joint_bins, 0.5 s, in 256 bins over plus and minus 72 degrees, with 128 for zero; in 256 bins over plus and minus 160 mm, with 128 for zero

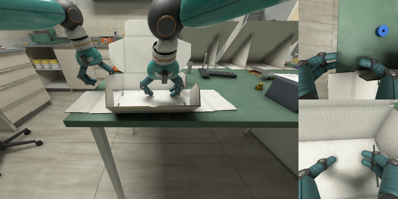R joints 92 35 -88 90 61 -71 172, 549 -44 15, 42 -5 -91, 1 -100 6, 60, tips 0 -38 137, 12 38 139, -12 39 139. L joints 73 41 -52 62 70 -78 124, 635 208 19, 21 -10 -97, 2 -99 11, 45, tips 0 32 129, 12 -31 130, -12 -30 130. Torso joints 477. Base. Head 0 32. Camera 196 0 203, 85 0 -52, 0 -100 0

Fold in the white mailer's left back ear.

128 128 128 128 128 128 128 122 128 128 128 128 128 128 128 128 128 118 140 130 167 120 126 152 91 128 127 128 128 128 128 128 128 128 128 128 128 128 128 128
